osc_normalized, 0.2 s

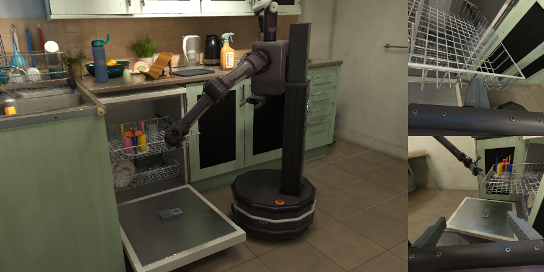R 224 -209 707, 33 91 -26, 94 -35 0, 110. L 492 304 607, 32 -86 -40, -76 -49 43, 0. Base. Camera -325 1782 1219, 38 -86 -33, -92 -39 -3

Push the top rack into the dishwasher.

[0.000, 0.000, 0.000, 0.000, 0.000, 0.000, -1.00, 0.214, -0.184, -0.002, 0.058, -0.063, 0.156, 1.00, 0.000, 0.000, 0.000]
